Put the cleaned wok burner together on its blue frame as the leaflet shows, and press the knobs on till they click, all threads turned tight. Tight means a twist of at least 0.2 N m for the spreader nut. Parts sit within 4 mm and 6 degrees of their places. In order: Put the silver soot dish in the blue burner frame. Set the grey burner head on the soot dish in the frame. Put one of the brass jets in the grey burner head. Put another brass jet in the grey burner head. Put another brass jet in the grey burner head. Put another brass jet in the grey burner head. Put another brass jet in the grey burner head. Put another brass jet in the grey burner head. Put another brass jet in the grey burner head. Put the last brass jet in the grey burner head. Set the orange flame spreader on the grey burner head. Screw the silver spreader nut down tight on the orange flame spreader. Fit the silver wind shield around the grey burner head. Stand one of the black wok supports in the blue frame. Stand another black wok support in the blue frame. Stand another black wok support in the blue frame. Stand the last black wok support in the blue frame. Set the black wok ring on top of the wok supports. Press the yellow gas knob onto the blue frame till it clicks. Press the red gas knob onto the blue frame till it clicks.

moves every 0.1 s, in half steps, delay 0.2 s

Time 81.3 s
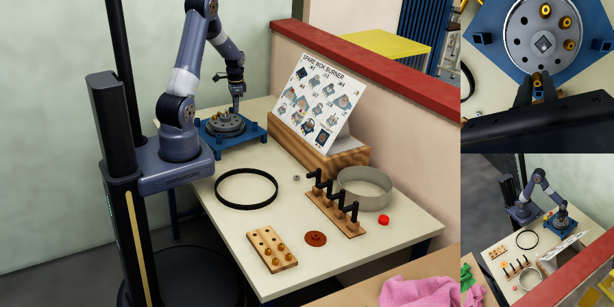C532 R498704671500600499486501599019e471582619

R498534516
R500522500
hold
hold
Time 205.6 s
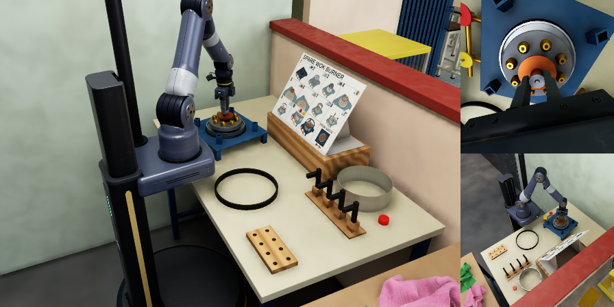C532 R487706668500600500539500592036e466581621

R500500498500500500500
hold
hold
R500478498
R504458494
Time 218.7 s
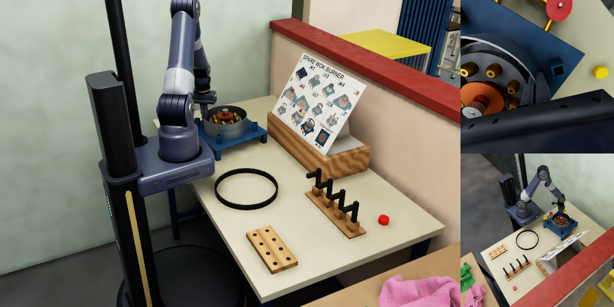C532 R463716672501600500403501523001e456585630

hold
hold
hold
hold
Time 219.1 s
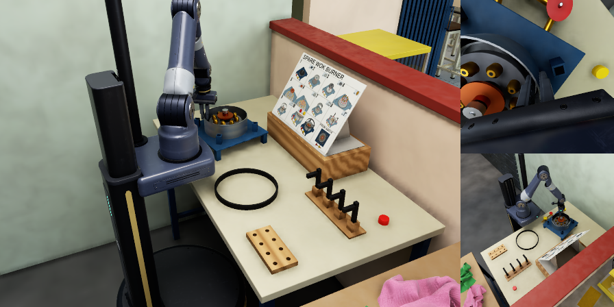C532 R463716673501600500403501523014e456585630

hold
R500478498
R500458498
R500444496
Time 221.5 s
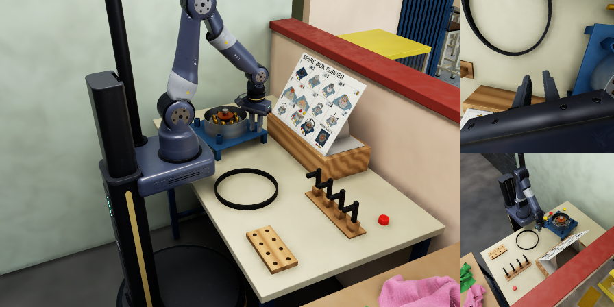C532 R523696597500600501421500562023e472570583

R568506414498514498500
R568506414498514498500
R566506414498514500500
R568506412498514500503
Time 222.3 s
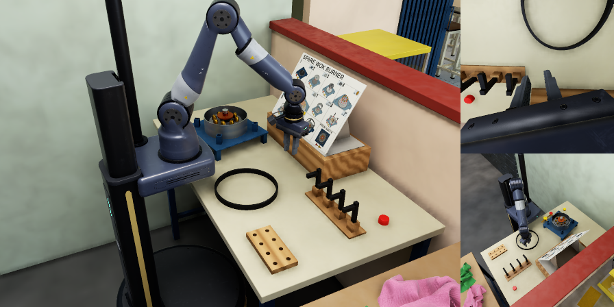C532 R552698560500600500436499577026e493579569

R566506414500514500500
R566506414500514500503
R564504416498514500500
R566504416498516498500
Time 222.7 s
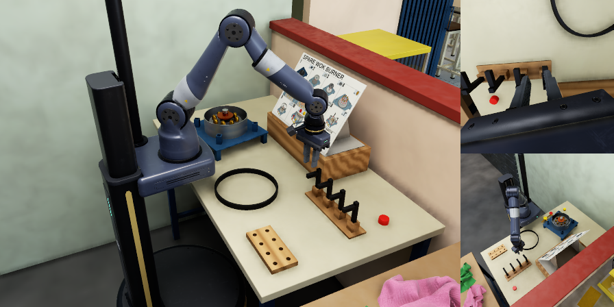C532 R565699543500600501444499583028e502587559

R564506416498514498500
R564506414500514500500
R564506416500514500500
R560510424498514498500
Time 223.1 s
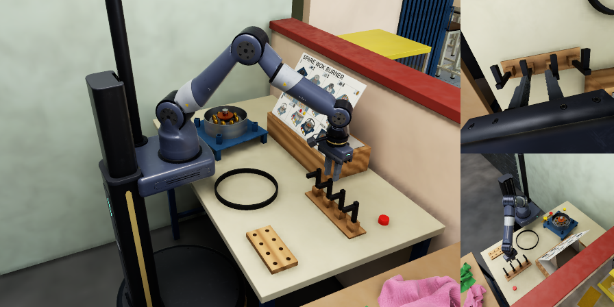C532 R580700525499600500453499588029e512599550

R554512430498512498503
R538514448500508500500
R524514468500506498500
R510508486
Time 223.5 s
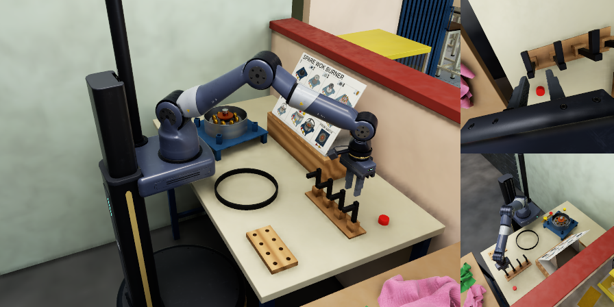C532 R592703510499600501461499592032e520615541

hold
hold
hold
hold
R498498502
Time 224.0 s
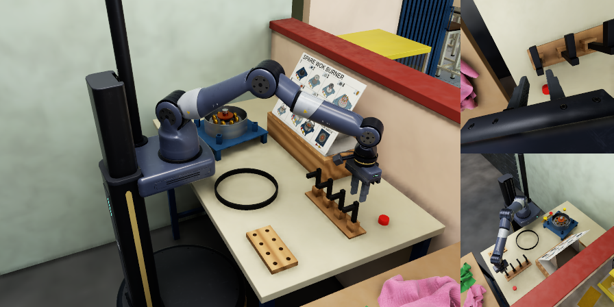C532 R593704508500600500462500593032e521617540

R496498504
hold
hold
R498498502
hold
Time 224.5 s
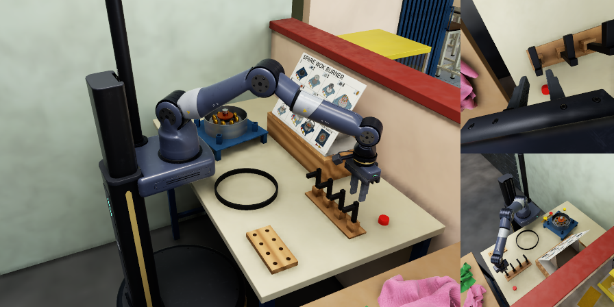C532 R593704508500600500462500593032e520617541

hold
R500514504500498498500
R500532506502498496500
R500542506502498496500
R500544502
R500540502
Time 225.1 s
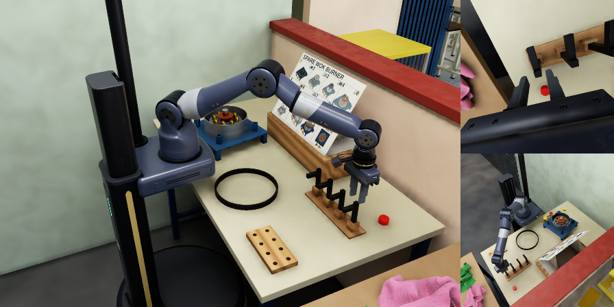C532 R593710509502600501461500592032e521618540

R498534502
R498518502
hold
hold
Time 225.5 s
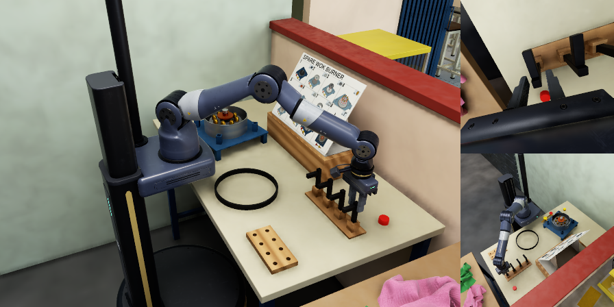C532 R593717510502600501461500592032e523622540

R498498500500500500468
R498498500
hold
hold
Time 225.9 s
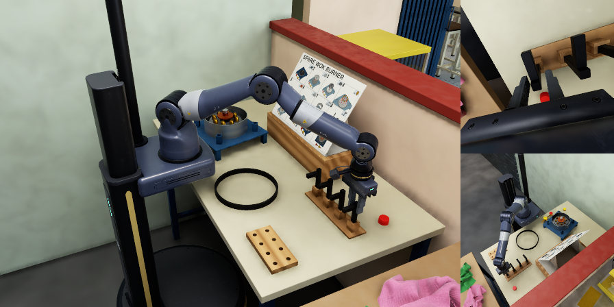C532 R593717510502600501461500592017e523622540

hold
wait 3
R498478500
R498456500
R498440502
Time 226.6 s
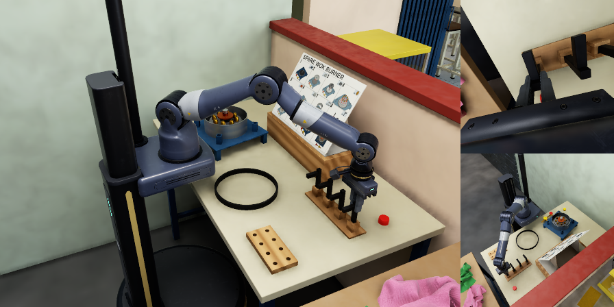C532 R594717509502600501461500592014e522621540

R498434502
R498418502
R494404504500502500500
R484400516500508500500
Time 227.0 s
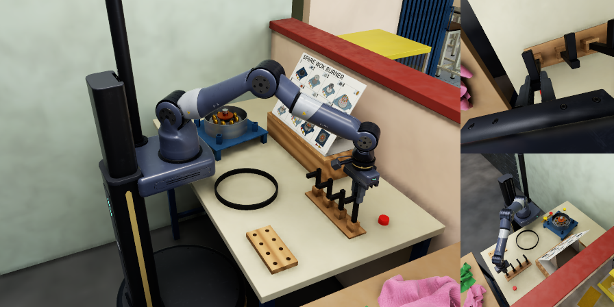C532 R593704510502600501461500592014e520614541

R472402530500514500500
R456416546500522500500
R444436560500530500500
R436462570500534502500
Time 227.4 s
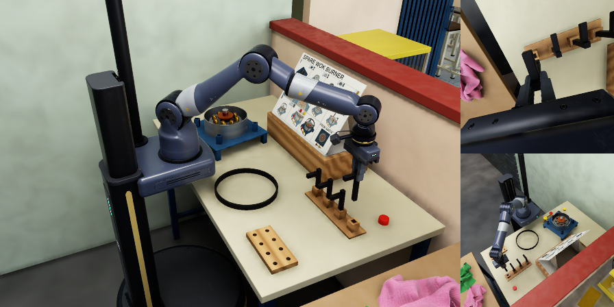C532 R589683514503600501468500595014e511600547

R430482574500536502500
R428496576500536500500
R428502576500536500500
R430506576500536502500
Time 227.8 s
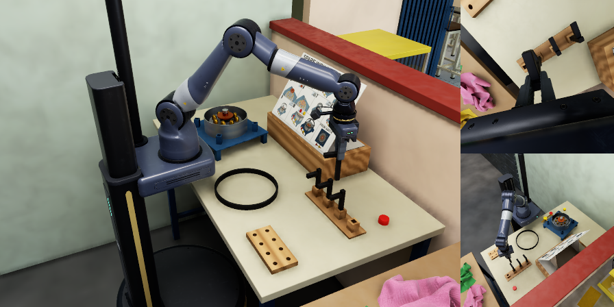C532 R573677531503600500497500600014e499585556

R430506574500536502500
R430506574500538502500
R430506574502538500500
R430506576502536500500
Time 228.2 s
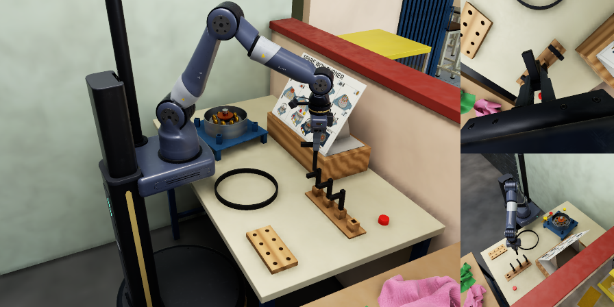C532 R560679545502600499521501598014e487577564

R430504574500536502500
R430506574500536502500
R432506574502536500500
R430506574502538500500
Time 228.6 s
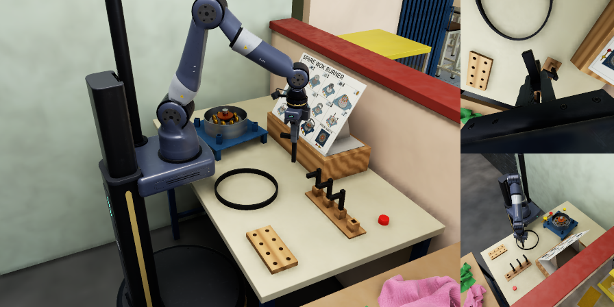C532 R545681562501600498548501588014e476571571

R430506574500536500500
R432508574500536500500
R430508574502538502500
R432506574502536502500
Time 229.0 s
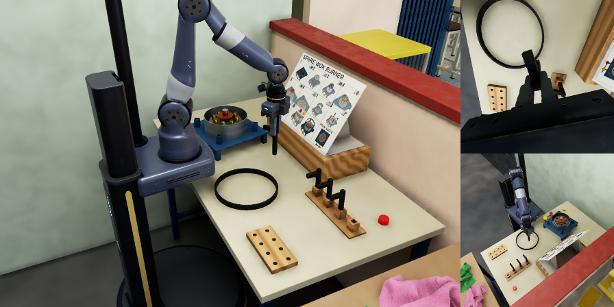C532 R527683580501600498573500569014e465568576

R430506576502536500500
R432506576502538500500
R432506576502538500500
R432508576502538500500
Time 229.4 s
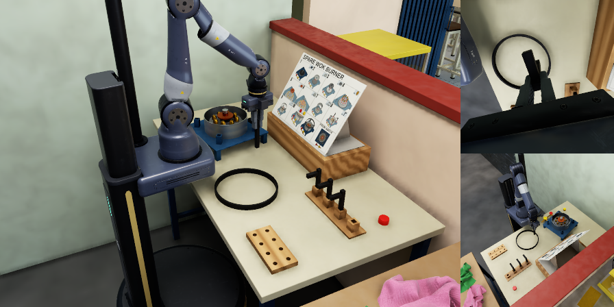C532 R514685594501600498587500549014e456567578

R432508576502538500500
R432508576502536502500
R432508576504536502500
R432508576504536500500
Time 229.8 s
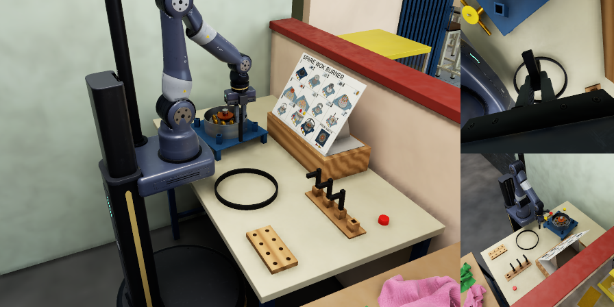C532 R497687613500600499598500519014e452566579

R434508576502536500500
R436512572502536500500
R444514564502532500500
R458516550502524502500
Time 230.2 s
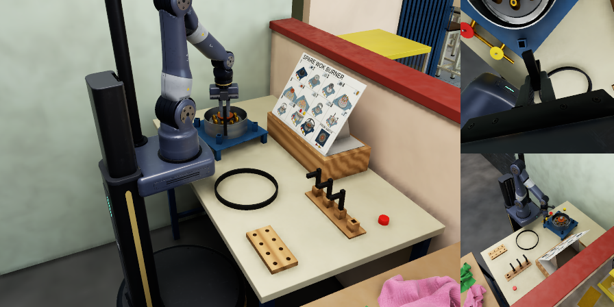C532 R484689626500600500600500496014e452567583

R474516532502514502500
R488510516
R496500504500502500500
hold
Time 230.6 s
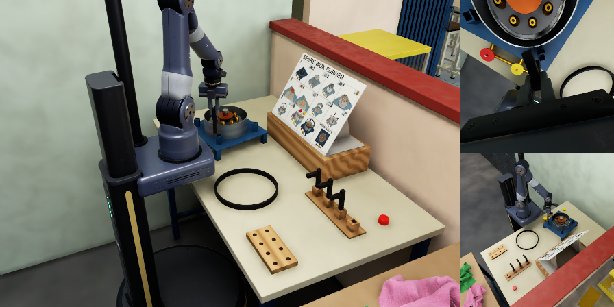C532 R475693636500600500598500480014e453568589

hold
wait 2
R502500498
R504500496
hold
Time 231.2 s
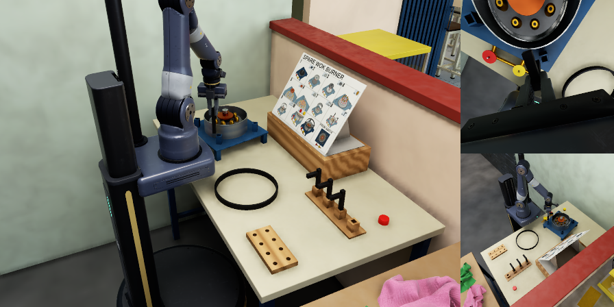C532 R475693636500600500598500480014e453568590

hold
hold
R510500496502500500500
R518502494504500500500
R520502492
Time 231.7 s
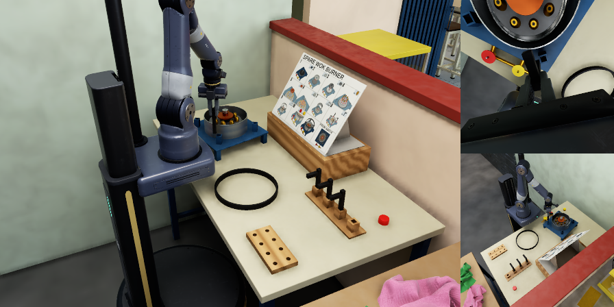C532 R476693635500600501598500480014e454568590

R518502494502500500500
R512506496
R504510498
R500512498
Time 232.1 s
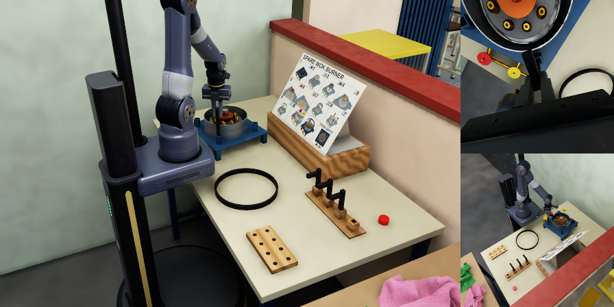C532 R480695634500600502598501480014e455568590

R500512498
R500506498
hold
hold
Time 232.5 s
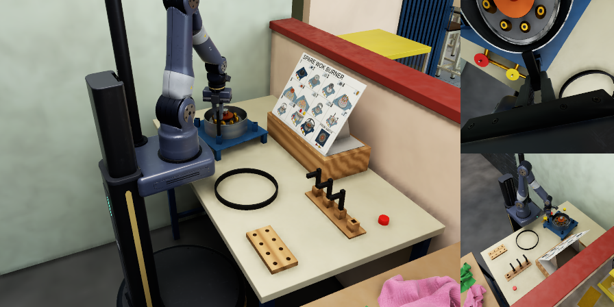C532 R480697634500600502598501480014e457569593

R500512500
R500524500
R500530498
R500528498
R500522498
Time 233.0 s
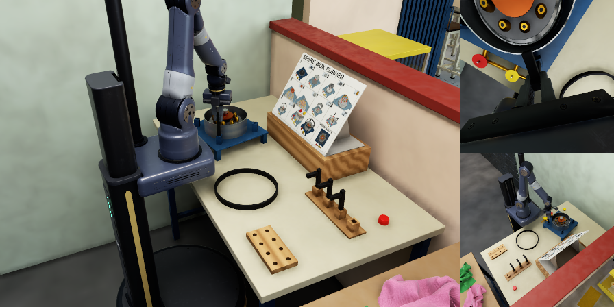C532 R480701635500600502598500480014e459570597

R500514498
hold
hold
R500500498502500500512
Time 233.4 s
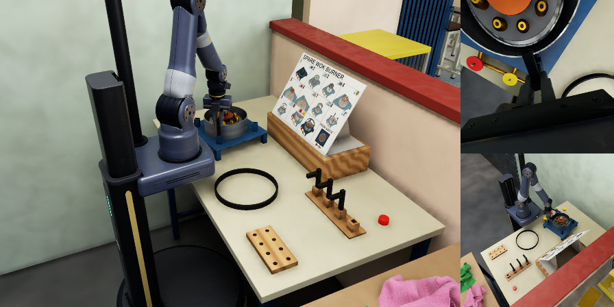C532 R480705635500600502598500480014e461571601

hold
R500500498500500500500
hold
hold
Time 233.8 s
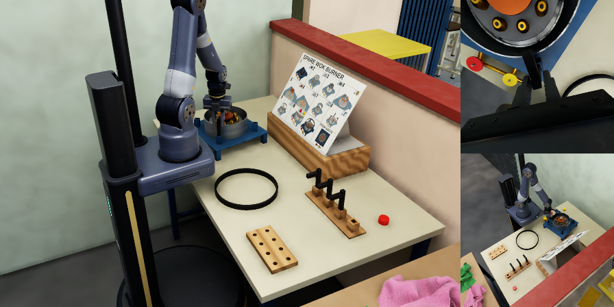C532 R480705635500600503598500480026e462571601

hold
R500480498
R500460498
R500446498
R506442494500498500500
